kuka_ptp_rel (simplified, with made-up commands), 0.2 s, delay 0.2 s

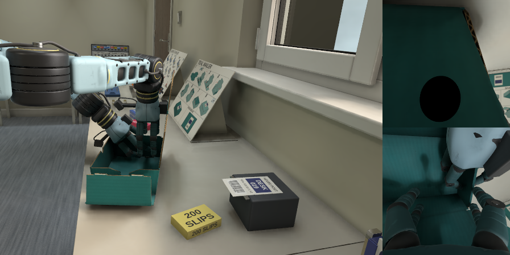R joints 89 2 -92 55 95 -75 -24, 565 59 83, 7 22 -97, 22 95 23, 97, tips 19 -57 132, 19 56 133, -19 56 133, -19 -56 132. L joints 73 42 -96 112 25 -68 -14, 555 118 27, 71 -3 -70, 14 98 10, 6, tips 19 13 131, 19 -9 126, -19 -8 130, -19 14 131. Torso joints 548. Base. Camera 455 -757 397, 27 91 -31, 96 -26 6

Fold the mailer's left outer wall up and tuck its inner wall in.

R: PTP_REL {A1 -0.01, A2 -0.10, A3 0.05, A4 -0.09, A5 -0.04, A6 -0.04, A7 0.01}
R: GRIP(70.1)
R: SET_thumb({thumb_x 0.0, thumb_y 12.2, thumb_z 1.2})
R: SET_index({index_x 0.0, index_y -19.4, index_z 1.9})
R: SET_middle({middle_x 0.0, middle_y -20.2, middle_z 1.9})
R: SET_ring({ring_x 0.0, ring_y 17.4, ring_z 0.9})
L: GRIP(9.1)
